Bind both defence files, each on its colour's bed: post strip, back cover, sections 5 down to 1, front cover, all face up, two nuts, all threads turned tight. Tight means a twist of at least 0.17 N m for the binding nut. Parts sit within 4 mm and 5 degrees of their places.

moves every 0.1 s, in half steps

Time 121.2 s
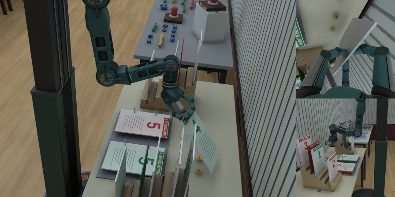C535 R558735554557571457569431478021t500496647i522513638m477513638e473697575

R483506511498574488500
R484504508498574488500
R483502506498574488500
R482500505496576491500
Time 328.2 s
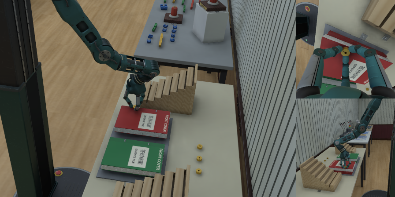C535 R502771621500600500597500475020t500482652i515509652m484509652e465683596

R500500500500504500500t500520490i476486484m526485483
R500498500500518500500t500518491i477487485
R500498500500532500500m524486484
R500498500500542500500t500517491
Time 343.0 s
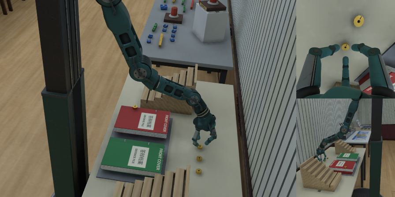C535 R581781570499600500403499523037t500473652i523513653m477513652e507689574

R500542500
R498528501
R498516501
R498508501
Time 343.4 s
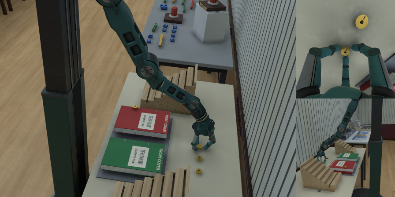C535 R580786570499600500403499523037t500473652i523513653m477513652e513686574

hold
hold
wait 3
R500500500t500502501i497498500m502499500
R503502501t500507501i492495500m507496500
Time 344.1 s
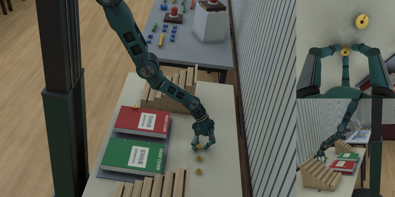C535 R580787570500600500403500523036t500473652i523513653m477513652e514685574

Rt500511500i490494500m509495500
Rt500504498i495497498m505497498
Rt500508496i490494495m510494495
Rt500511495i486492492m514492492
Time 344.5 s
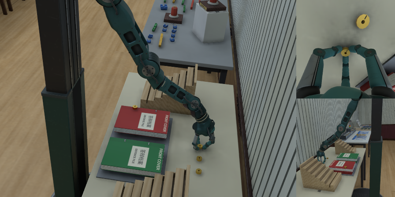C535 R581787571500600500403500523021t500480651i516509652m484509652e515685574

hold
Rm513492494
R499498498t500509496
R501490497
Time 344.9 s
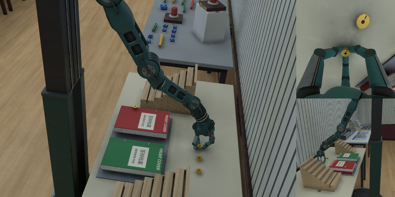C535 R581787570500600500403500523019t500482652i515508651m484509652e514685574

R500478500
R503462501
R501450502
R493438509500498500500
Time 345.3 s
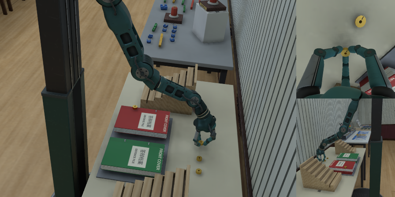C535 R581780570500600500403500523019t500482652i515508651m484509652e507688574

R481430522500492500500
R466434551500482500500
R450444577500472500500
R439456594498466501500
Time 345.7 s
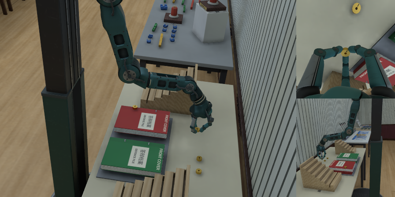C535 R574766580500600500401500512019t500482652i515508651m484509652e493693576

R435466599498464501500
R435474599501464502500
R434478598503464501500
R437480592503466501500
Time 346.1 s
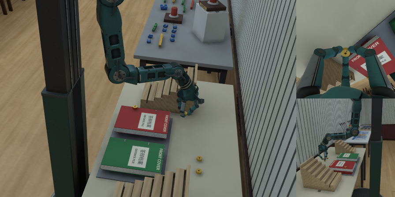C535 R560760601500600499401500486019t500482652i515508651m484509652e481694576

R442484584503468501500
R455488566503474501500i488493494m514492493
R467492549502482499500
R482496526502490499500
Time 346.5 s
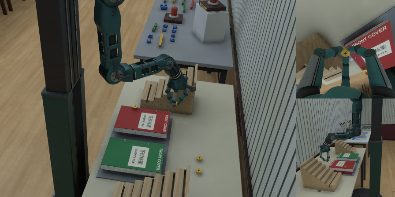C535 R550757615500600499406500467019t500482652i515509652m484509652e477695575

hold
R501500502
hold
B499500500
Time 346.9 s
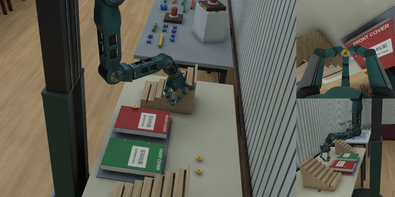C535 R549757616500600500406500466019t500482652i515509652m484509652e477695575

B490500500
B475500500
R496498500500500500500 B460500500
B454500500
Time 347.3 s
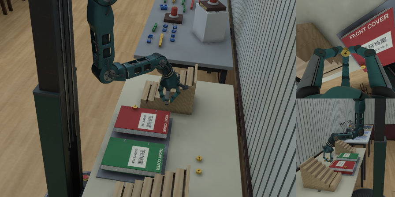C535 R539758618499600500406499466019t500482652i515509652m484509652e468695576

B458500499
B471500499
hold
hold
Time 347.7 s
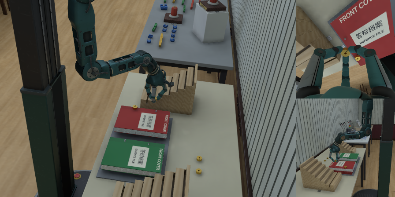C535 R526757619501600500406501466019t500482652i515509652m484509652e455695578

hold
hold
hold
hold
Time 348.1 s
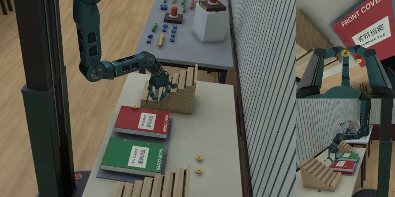C535 R528757619500600500406500466019t500482652i515509652m484509652e456695578

hold
hold
hold
hold
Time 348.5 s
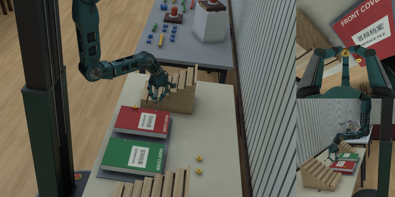C535 R529757619500600500406500466019t500482652i515509652m484509652e456695578

R496508501
R492518501i488494494m514491492
R494524502
R496524501
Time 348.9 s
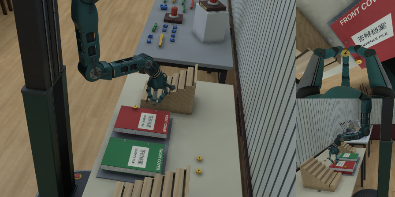C535 R527761619500600500406500466019t500482652i515509652m485509652e456695578

R501518502
R500514500
hold
hold
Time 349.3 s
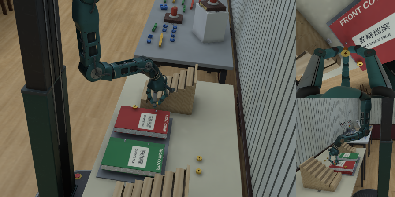C535 R527763619500600500406500466019t500482652i515509652m485509652e456695578

hold
hold
R504512494
R507524491
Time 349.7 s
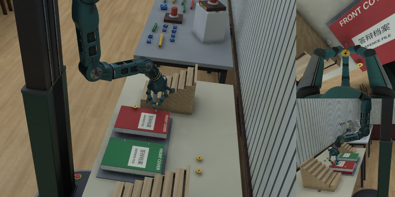C535 R528765619500600500406500466019t500482652i515509652m485509652e456695578

R509528490
R507524491
R502516495
R499510498
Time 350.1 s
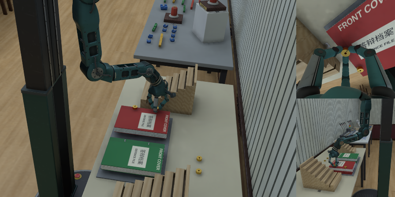C535 R529769617500600500406500466019t500482652i515509652m485509652e457695579

R500506500500506500500
R500504500500512500500
R500502500500522500500
R500502500500532500500
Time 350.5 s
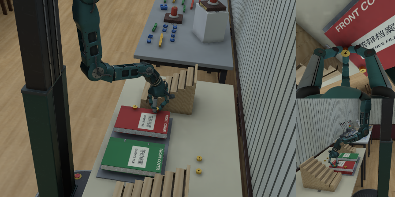C535 R529770617500600500403500477019t500482652i515509652m485509652e458694579

R500502500500556500500
R500500500500576500500
R500498500500592500500
R499500503498602501500i488494495m514491492
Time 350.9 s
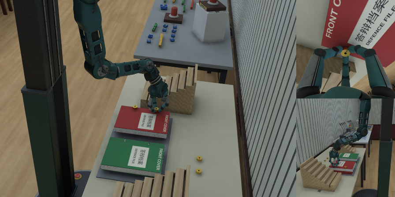C535 R529771617500600500405499533019t500482652i515509652m485509652e462694583

R498500505498608501500
R497498503500608500500
R497500503500608500500
R496500501501608502500
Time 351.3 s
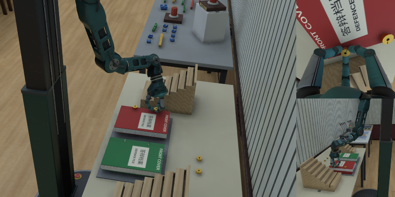C535 R529771617500600500456500590019t500482652i515508652m485509652e472691592

R496500501501608502500
R498502501501608502500
R500502500501608502500
R501502502501608502500
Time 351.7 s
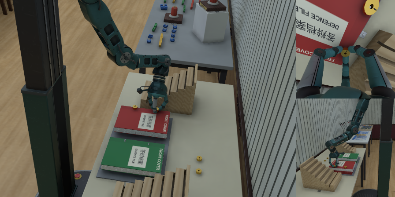C535 R529771617500600501532499595018t500482652i515508652m485509652e484686599

R501502504499608503500
R501502504501608502500
R501502502500608500500
R501502502500608500500
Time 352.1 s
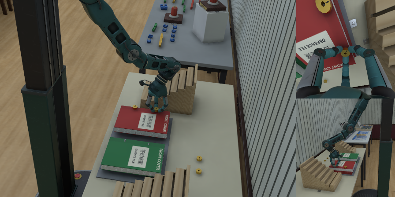C535 R529771618500600500590500544018t500482652i514508652m484509652e493682599

R501502502500608500500
R501502502502608499500i488494494m514490492
R501504502502606499500
R501504502502608499500i488494494m514490492
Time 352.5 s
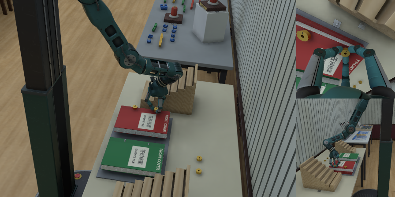C535 R529771618500600500595500469018t500482652i514508652m484509652e491685592

R501502502502608499500i488494494m514490492
R500502500500608500500i488494494m514490492
R500504500500608500500i488494494m514490492
R500504500499608498500i488494494m514490492
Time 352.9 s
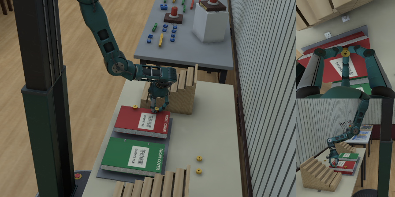C535 R529771618498600500546500411018t500482651i514508652m484509652e480690585

R500502500501608497500i488494494m514490492
R500504500501608497500i488494494m514490492
R500504500499608498500i488494494m514490492
R499504498497608499500i488494494m514490492
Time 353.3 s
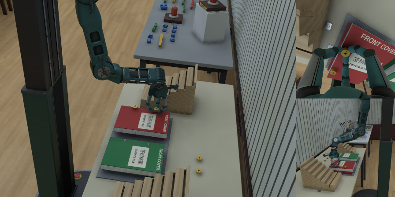C535 R529771617498600500470500405018t500482651i515508652m484509652e467694581

R499504498499602496500i488494494m514490492
R497504499499590496500i488494494m514490492
R497502499499578496500i488494494m514490492
R500502500499552498500i488494494m514490492
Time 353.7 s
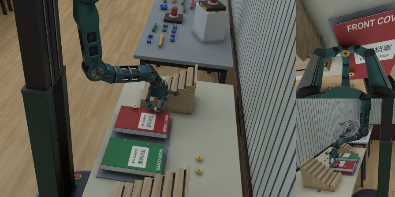C535 R529771617499600500420499440018t500482651i515508652m485509652e459694579

Ri488494494m514490492
R500502500499504498500i487494494m514490492
Ri487494494m514490492
Rt500507497i489495495m512491493
R498502501499492498500t500503499i495498498m505496498
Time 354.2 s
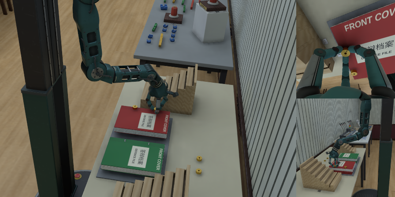C535 R529771617499600501417500444018t500482651i515509652m485509652e458694579

R499500503499484498500t500499500i501500500m499500500
R499498503497466499500t500499500
R498494501497444499500t500499500i501501500m498501500
R500494500499422498500t500498500i501501500m498501500
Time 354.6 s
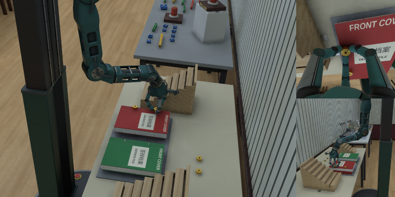C535 R528771618499600499433499426023t500480652i517510653m484509652e459694579

R502496499502408499500t500497499i503501499m496502500
R504498500502396499500t500497499
R504498500502386499500t500499500i502501499
R503500501500380500500
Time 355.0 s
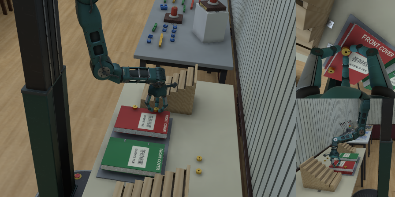C535 R529770617500600500499500400029t500477651i520511652m480511652e468693581

R503500501500378500500t500499501i502501501
R502500499500378500500m499501501
R500500500500376500500
R500500500498378501500t500499500
